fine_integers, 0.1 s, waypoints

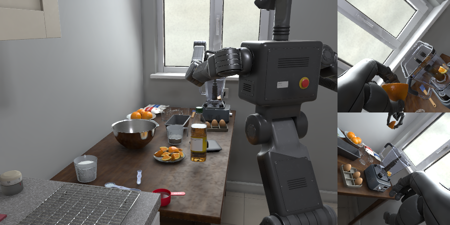R 387 -290 297, 46 4 -89, 81 38 44, 31, tips 15 23 124, 21 70 126, 4 70 125, -13 71 121, -27 72 109. L 728 8 419, 47 -7 -88, -67 61 -41, 29, tips 15 -22 125, 24 -63 126, 6 -69 125, -10 -41 60, -22 -40 55. Base. Camera -1083 819 653, 92 -29 -26, -31 -95 -1
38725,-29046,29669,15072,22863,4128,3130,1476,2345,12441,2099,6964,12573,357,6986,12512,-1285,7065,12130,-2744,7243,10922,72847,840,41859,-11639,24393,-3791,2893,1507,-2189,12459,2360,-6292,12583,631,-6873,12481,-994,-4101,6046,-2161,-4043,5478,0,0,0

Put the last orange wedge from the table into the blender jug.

38711,-28979,29695,15057,22851,4144,3190,1471,2373,12436,2096,6959,12574,360,6990,12509,-1282,6987,12124,-2755,7283,10933,73729,-3648,41816,-11211,24386,-4193,1485,1607,-2882,12359,2282,-5923,12479,629,-6718,12416,-994,-4201,5946,-2082,-4008,5423,-21,60,-6
